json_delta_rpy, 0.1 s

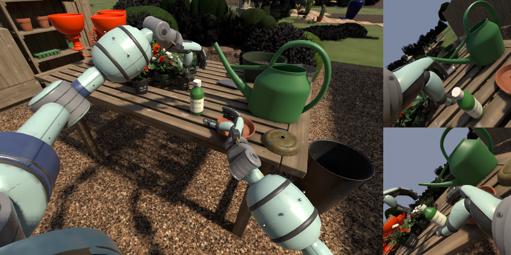R 602 216 853, 35 93 -7, 94 -35 4, 77, tips 15 1 125, 21 93 126, 4 94 125, -12 94 122. L 705 352 954, 27 -3 -96, -92 28 -27, 56, tips 15 -11 125, 21 -82 125, 4 -83 125, -12 -83 122. Camera 122 42 1202, 68 39 -62, 49 -87 -1

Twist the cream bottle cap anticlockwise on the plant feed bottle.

{"left": {"position": {"x": 0.8, "y": 0.0, "z": -4.3}, "rotation": {"roll": 1.0, "pitch": 2.4, "yaw": -2.9}}}
